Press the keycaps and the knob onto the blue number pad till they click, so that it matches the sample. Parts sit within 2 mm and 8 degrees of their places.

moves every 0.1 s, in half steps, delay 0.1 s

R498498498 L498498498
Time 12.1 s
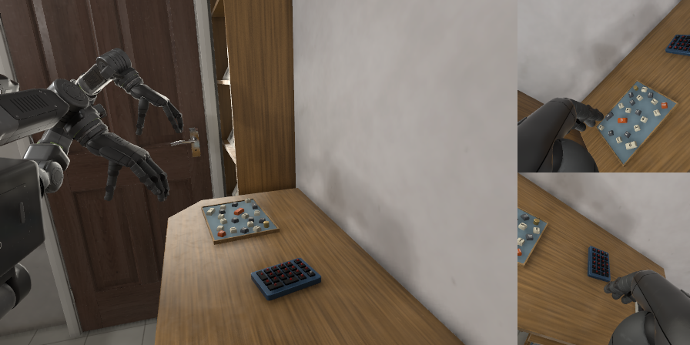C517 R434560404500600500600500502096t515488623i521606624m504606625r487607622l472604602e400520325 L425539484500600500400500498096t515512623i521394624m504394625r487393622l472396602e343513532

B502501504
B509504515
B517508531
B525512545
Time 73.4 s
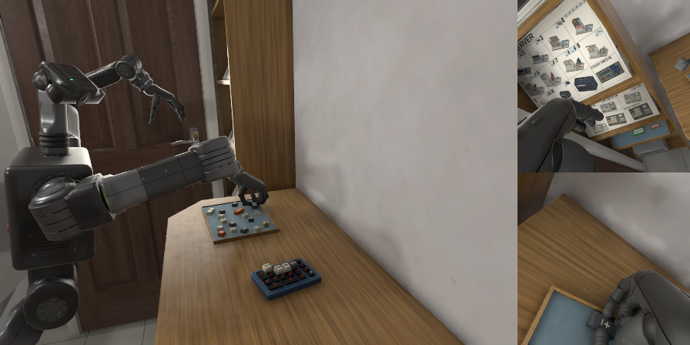C517 R493614506500600500599500513005t518532606i518561608m507544571r490540564l479539558e473549425 L414539549500600500413500451096t515512623i521394624m504394625r487393622l472396602e318513553

Rm500500497r500500497
Rm500500497l501501498
Rm500500497r500500497l500500498
R500492498
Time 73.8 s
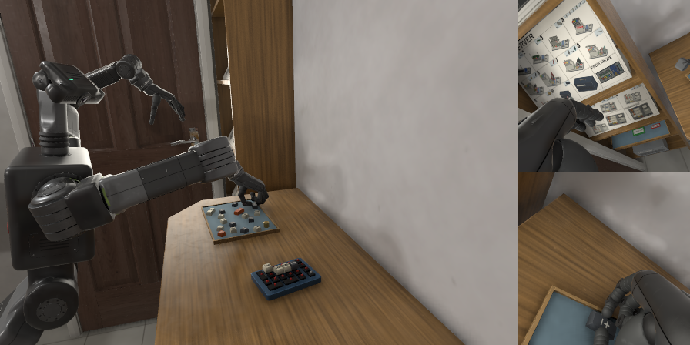C517 R493614506500600500599500514005t518533606i519561608m507544568r490540561l479540555e473549425 L414539549500600500413500451096t515512623i521394624m504394625r487393622l472396602e318513553

R500480498m500500497r500501497l500500498
R501466488502496500500
R503458470502488500500m500500497r500501498l500501498e506472459
R510454441500474500500
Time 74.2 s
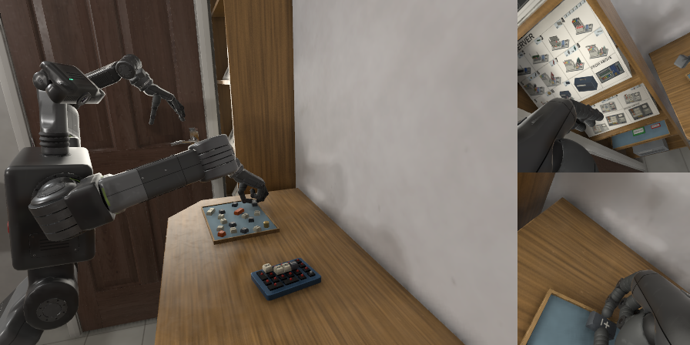C517 R493610505500600500599500515005t518533606i519561608m507544565r490541558l479540553e473547423 L414539550500600500413500451096t515512623i521394624m504394625r487393622l472396602e318513553

R518454410500458500500
R522462389500448502500m500501499r499501499l500501499
R523480379500444502500e501506341
R523494379500444500500
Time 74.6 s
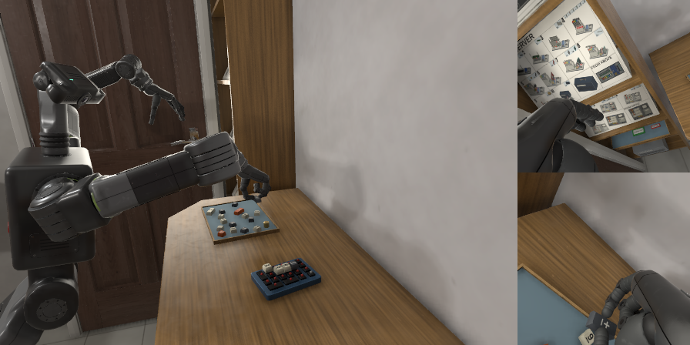C517 R496601488500600500591500541005t518533607i519561608m507544563r490541557l478541551e477543398 L414539549500600500413500451096t515512623i521394624m504394625r487393622l472396602e318513553

R521498381500444500500r500502499l500501500
R521502379500442502500
R523498381500442500500
R523498379500442500500
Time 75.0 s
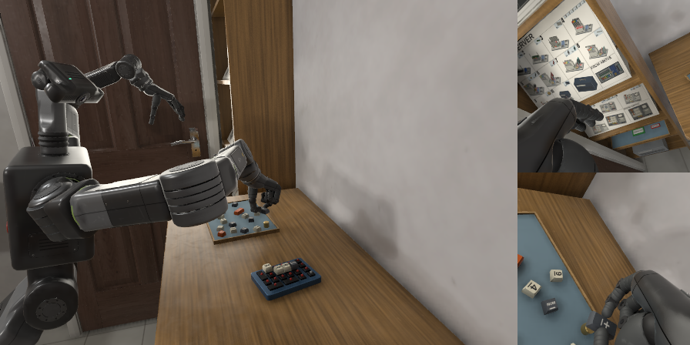C517 R501601463500600500566500575005t518533607i519561608m507545562r490543556l478542551e472549366 L414539549500600500413500451096t515512623i521394624m504394625r487393622l472396602e318513553

R523498381500442500500
R523498381500442500500
R523498381498442500500
R521498381498442500500
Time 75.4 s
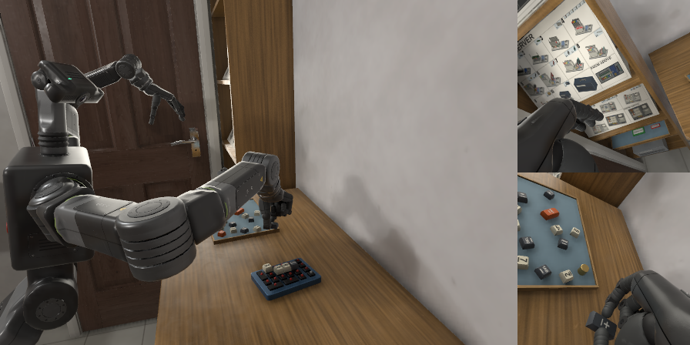C517 R506601437500600501529499596005t518533607i519561608m507545562r490543556l478542551e462558347 L414539549500600500413500451096t515512623i521394624m504394625r487393622l472396602e318513553

R521498383498442500500e484506479
R521500383498442500500e493500493
R521498385498444500500e502500502
R517506402498452500500
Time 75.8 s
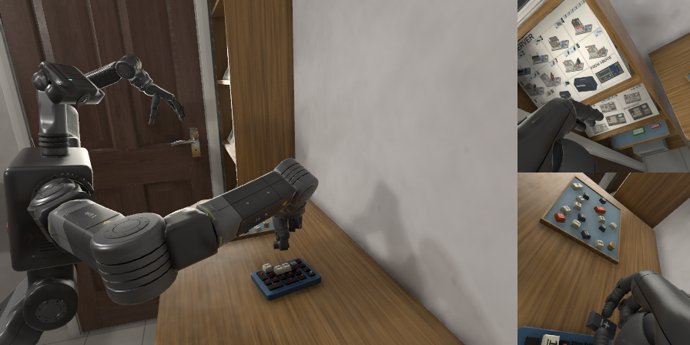C517 R511601411500600501488499599005t518533607i519561608m507545562r490543556l478542551e457560341 L414539549500600500413500451096t515512623i521394624m504394625r487393622l472396602e318513553

R512522433498464502500
R507528463496478502500
R501522488
R498512498
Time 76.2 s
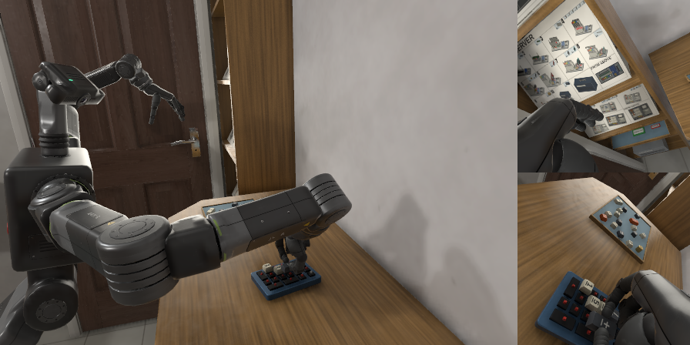C517 R514606395500600501461499592005t518533607i519561608m507545562r490543556l478542551e458561343 L414539549500600500413500451096t515512623i521394624m504394625r487393622l472396602e318513553

hold
hold
hold
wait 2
R498498504
